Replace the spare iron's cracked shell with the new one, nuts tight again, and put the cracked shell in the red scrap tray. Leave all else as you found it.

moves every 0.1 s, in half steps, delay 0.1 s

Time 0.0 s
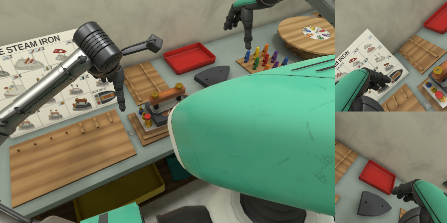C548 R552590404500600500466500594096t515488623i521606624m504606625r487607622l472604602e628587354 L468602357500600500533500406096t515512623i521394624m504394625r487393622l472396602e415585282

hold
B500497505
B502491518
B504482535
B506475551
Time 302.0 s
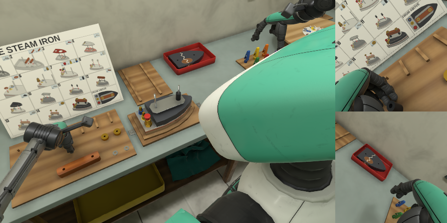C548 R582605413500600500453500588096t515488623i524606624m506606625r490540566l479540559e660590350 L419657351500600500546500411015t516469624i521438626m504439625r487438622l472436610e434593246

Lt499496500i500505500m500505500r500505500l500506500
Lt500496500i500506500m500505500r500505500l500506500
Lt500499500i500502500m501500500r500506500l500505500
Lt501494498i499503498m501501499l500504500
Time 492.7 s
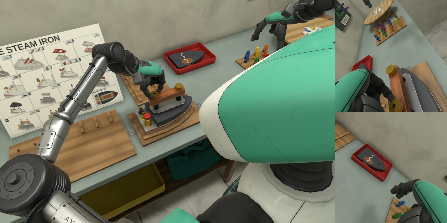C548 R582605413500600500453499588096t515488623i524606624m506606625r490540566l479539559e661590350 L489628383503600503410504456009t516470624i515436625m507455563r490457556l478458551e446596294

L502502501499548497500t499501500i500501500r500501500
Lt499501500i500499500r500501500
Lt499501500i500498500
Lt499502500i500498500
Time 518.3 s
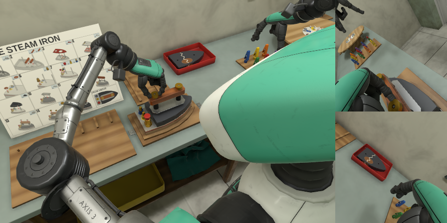C548 R582605413500600500453500588096t515488623i524606624m506606625r490540566l479539559e661590350 L490629383505600502403506476010t518471624i516437625m506455562r489457556l478459551e450596299

Lt500501500i500499500
Lt500501500i500498500
Lt499502500i500498500
Lt500503500i500496500
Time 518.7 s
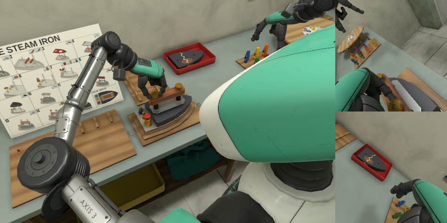C548 R582605413500600500453500588096t515488623i524606624m506606625r490540566l479539559e660590350 L490629383505600502403505476014t519473624i516434625m506455562r489457556l478459551e450596299

hold
Lt500503500
Lt500501500m500500501
L500498500500498500500
L500498500499462502500t498500500i499499500m500501505r500501502l500501501e476490466
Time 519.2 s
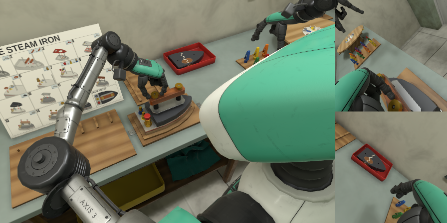C548 R582605413500600500453500588096t515488623i524606624m506606625r490540566l479539559e661590350 L490629383505600501404505473018t518476624i516431625m506455563r489457556l478459551e450596299

L501498498499418502500m500500506r500502506l501502505
L499496496502396501500t497501500m500500506r500501504l501501504
L501496496503398499500m500500505r500501503l501501503e466458433
L503496497503402499500m500500502r501502504l500500502
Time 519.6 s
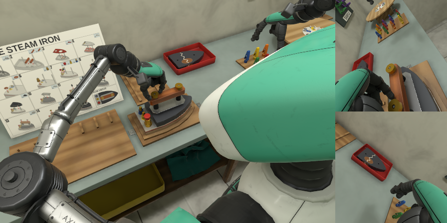C548 R582605413500600500453500588096t515488623i524606624m506606625r490540566l479539559e661589350 L490629383502600503436504423019t516477624i515430625m506455570r490459561l478460555e442590286

L503498497503406499500m500500502
L503500499503408499500m500500502
L503498499500404500500r500500502l501500502
L503498499500396500500
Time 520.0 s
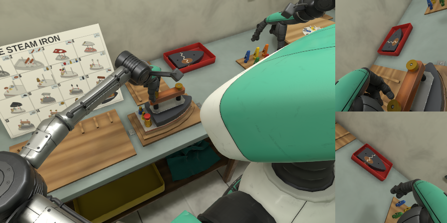C548 R582605413500600500453500588096t515488623i524606624m506606625r490540566l479539559e661589350 L490629382500600504507504400019t515477624i515430625m506455572r490461565l479461557e442580284

L502498501500388500500m500501501r500499501
L502498501499384502500l500500502
L502498501499382502500m500501501r500499501e571480588
L500500500499380502500m500500501
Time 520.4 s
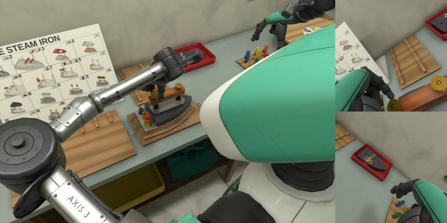C548 R582606413500600500453500588096t515488623i524606624m506606625r490540566l479539559e661589350 L490629382497600503578505438019t515477624i515430625m506456573r491460566l479461560e452575298

L500500500499404502500t500494500i500505500e569494568
L503498499497450501500t500489500i500510500
Lt500495499i500505499r500500499
Lt501483495i502517495m500500498r500500497l500500498
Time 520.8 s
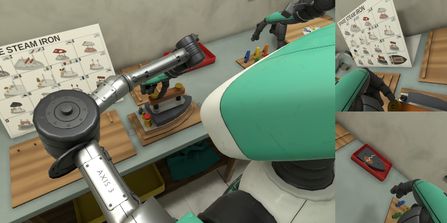C548 R582606413500600500453500588096t515488623i524606624m506606625r490540566l479539559e661589350 L490628382496600502594505466010t515470625i515434626m506456574r490460566l479461560e461575307

L501500498499500502500t503470487i505531486m500500497
L501500498t505462481i508538479r500500497l501500497
Lm500500497r500500497
Lt505462481i507539479m500500497l501499498
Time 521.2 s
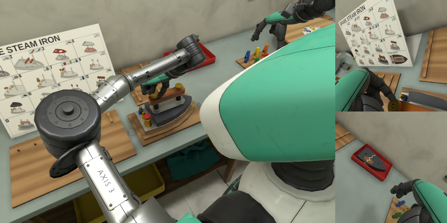C548 R582606413500600500453500588096t515488623i524606624m506606625r490540566l479539559e661589350 L490629382495600502594506466007t515468623i516436625m507456571r491460562l479461557e462575307

Lm500500497r499500497l500500498
Lm500500497l500500498
Lm500500497r500500497l500500498
L499500497500504500500
L499500496500514500500m500500497r500499497l500499498
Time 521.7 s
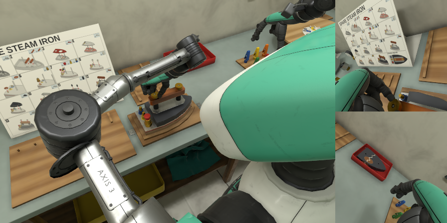C548 R582606413500600500453500588096t515488623i524606624m506606625r490540566l479539559e661589350 L490629382495600502594505466007t515468624i515436625m507456566r490460559l479460554e461575307

L499498496500522500500
L499498497500524500500
L499500497500524500500t503463481i508539479m500499498r500499499l500499498
L501498498500526500500
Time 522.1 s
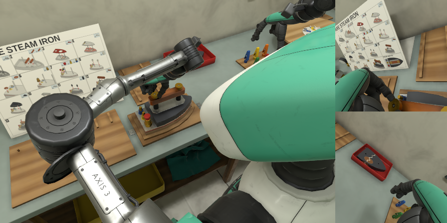C548 R582605413500600500453500588096t515488623i524606624m506606625r490540566l479539559e661589350 L490629382495600502587505451007t519468623i515436625m507456564r490459557l478459552e458575303

L500498500500526500500
L500498500500524500500t499463482r499498499
L502498501500520500500
hold
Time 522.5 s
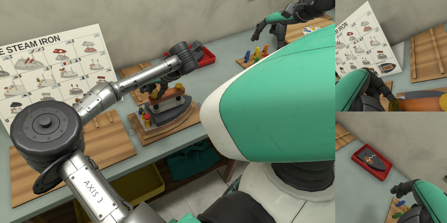C548 R582605413500600500453500588096t515488623i524606624m506606625r490540566l479539559e661589350 L490629382496600502578505437007t520467623i515436625m507455563r490457556l478458551e455575300

hold
hold
L500500500502502501500t497464481i508540478
L500500500502504501500
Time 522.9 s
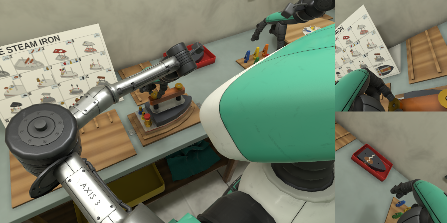C548 R582605413500600500453500588096t515488623i524606624m506606625r490540566l479539559e661589350 L490629382496600503577505436007t520468623i515436625m507455563r490457556l478458551e454575300

L500498500500504500500
L500498500500506500500
L500500500500506500500
L500498500500506500500
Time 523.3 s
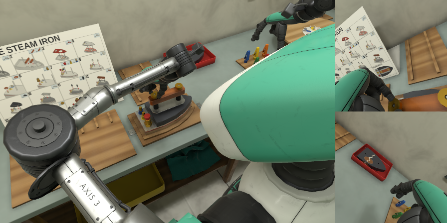C548 R582605413500600500453500588096t515488623i524606624m506606625r490540566l479539559e661589350 L490629382496600503575505434007t519468623i515436625m507455563r490457556l478458551e453575299

Lt497464482
L500500500500504500500
L500500500500506500500
L500498500500506500500
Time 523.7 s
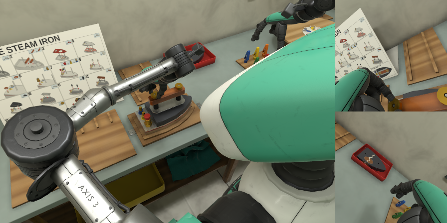C548 R582605413500600500453500588096t515488623i524606624m506606625r490540566l479539559e661589350 L490629382496600503572505431007t518468624i515436625m507455563r489457556l478458551e453575298

L500498500500506500500
hold
L500500500500504500500
L500500500500506500500t497464481i508540477
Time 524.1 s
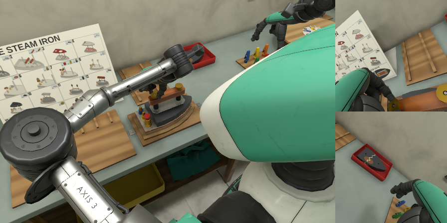C548 R582605413500600500453500588096t515488623i524606624m506606625r490540566l479539559e661589350 L490629382496600503570505429007t518468624i515436625m507455563r490457556l478458551e452576298

L500498500500506500500e498494495
L500498500500506500500
hold
hold
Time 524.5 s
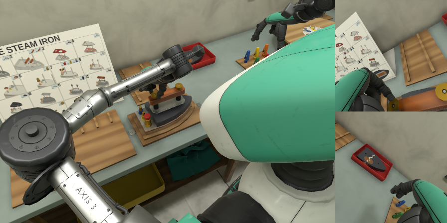C548 R582606413500600500453500588096t515488623i524606624m506606625r490540566l479539559e661589350 L490629382496600503568505427007t517468623i515436625m507455563r490457556l478458551e452575297

hold
hold
Lt498464482
L498498499
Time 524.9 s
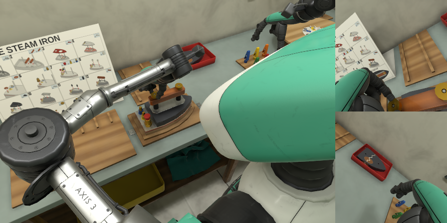C548 R582605413500600500453500588096t515488623i524606624m506606625r490540566l479539559e661589350 L490629382496600503568505427007t516468623i515436625m507455563r490457556l478458551e452575297

hold
hold
L498498499502508501500
L498498499502516501500
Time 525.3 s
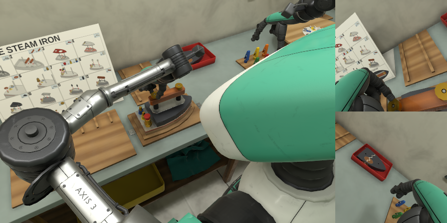C548 R582606413500600500453500588096t515488623i524606624m506606625r490540566l479539559e661589350 L490629382496600503567505426007t515468623i515436625m507455563r490457556l478458551e452575297

L498498499500520500500
L498498499500520500500
L498498499500520500500
L498498499500520500500
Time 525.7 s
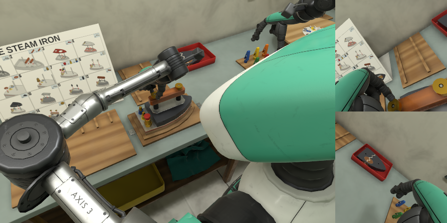C548 R582605413500600500453500588096t515488623i524606624m506606625r490540566l479539559e661589350 L490629382497600504557505418007t516468623i515436625m507455563r490457556l478458551e449576294

L498498499502514501500
hold
hold
L498498499500510500500
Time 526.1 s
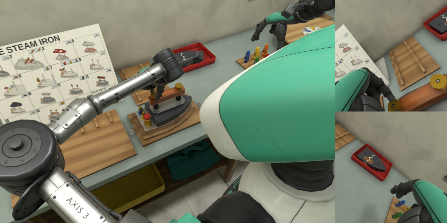C548 R582605413500600500453500588096t515488623i524606624m506606625r490540566l479539559e661589350 L490629382497600505552506415007t516468623i515436625m507455563r490457556l478458551e448577293

L498498499500518500500
L497498501500522500500
L497498501500522500500e492500487
L497498501500522500500
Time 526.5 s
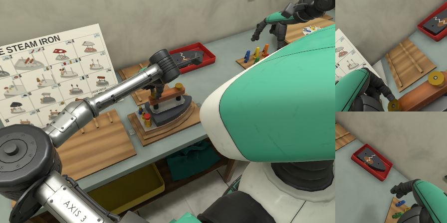C548 R582605413500600500453500588096t515488623i524606624m506606625r490540566l479539559e661589350 L490629382498600504542505410008t516468624i515436625m507455563r489457556l478458551e446577290

L497498501500522500500
L497498501500524500500t497463481
L497498501502522501500
L499498502502514501500
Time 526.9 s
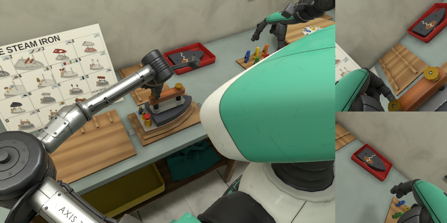C548 R582605413500600500453500588096t515488623i524606624m506606625r490540566l479539559e661589350 L490629382498600505527505404008t517468624i515436625m507455563r489457556l478458551e444579288

L499498502
hold
hold
hold
